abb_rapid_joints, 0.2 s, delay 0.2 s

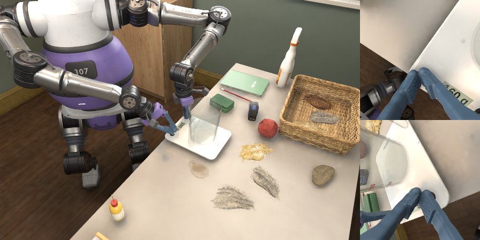R joints 81 -22 -112 58 -93 27 -85, 438 316 46, 15 67 -73, -10 -72 -69, 0. L joints 61 78 -82 122 70 -83 -40, 350 397 31, -4 13 -99, 100 8 -3, 0. Torso joints 165. Camera 1153 185 741, -73 16 -67, 22 98 0
T_ROB_R: MoveAbsJ [81.0,-22.4,-112.4,57.8,-93.1,26.5,-85.0], vmax, fine, tool0;
T_ROB_R: g_MoveTo 0.0;
T_ROB_L: MoveAbsJ [60.8,77.7,-82.1,121.7,70.3,-82.8,-39.6], vmax, fine, tool0;
T_ROB_L: g_MoveTo 0.0;
Set_torso [164.8];

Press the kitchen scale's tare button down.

T_ROB_R: MoveAbsJ [79.6,-22.8,-112.7,56.3,-92.9,26.1,-86.3], vmax, fine, tool0;
T_ROB_L: MoveAbsJ [60.5,77.3,-82.4,121.1,70.2,-82.5,-39.7], vmax, fine, tool0;
Set_torso [163.8];
